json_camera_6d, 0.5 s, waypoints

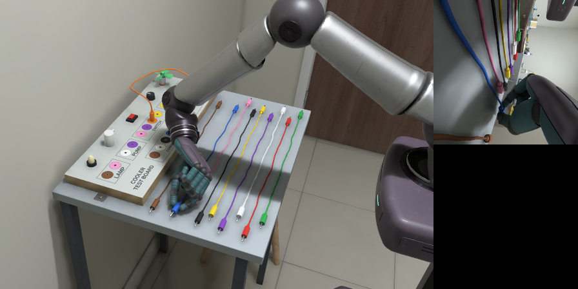R -80 125 967, -46 86 -23, 85 35 -38, 1, tips 15 36 123, 16 59 125, 7 45 65, -10 42 58, -22 41 52. Base. Camera 1534, 7 -79 -61
{"arm": {"position": [-0.080, 0.125, 0.967], "rotation": [0.245, 0.375, 0.894, 0.855, 0.352, -0.382], "gripper": 0.001, "thumb": [0.015, 0.036, 0.123], "index": [0.016, 0.059, 0.125], "middle": [0.007, 0.045, 0.065], "ring": [-0.010, 0.042, 0.058], "little": [-0.022, 0.041, 0.052]}, "base": [0.000, 0.000, 0.000]}

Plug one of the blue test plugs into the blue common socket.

{"arm": {"position": [-0.077, 0.034, 0.935], "rotation": [0.321, 0.104, 0.941, 0.884, 0.323, -0.337], "gripper": 0.000, "thumb": [0.015, 0.039, 0.122], "index": [0.016, 0.055, 0.123], "middle": [0.007, 0.045, 0.065], "ring": [-0.011, 0.042, 0.058], "little": [-0.021, 0.040, 0.053]}, "base": [0.000, 0.000, 0.000]}
